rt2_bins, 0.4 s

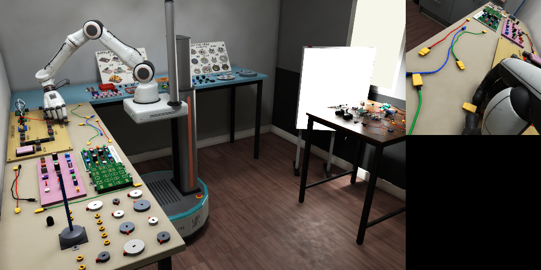R 534 -87 849, -14 3 -99, -2 100 3, 11, tips 24 44 155, 25 89 156, 9 62 105, -14 58 93, -31 56 85. Base. Camera 618 1889 1516, -41 -83 -39, -89 45 -2

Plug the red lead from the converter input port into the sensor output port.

0 128 128 127 128 129 118 239 129 130 128 128 127 128 128 128 128 128 128 128 128 128 127 128 128 128
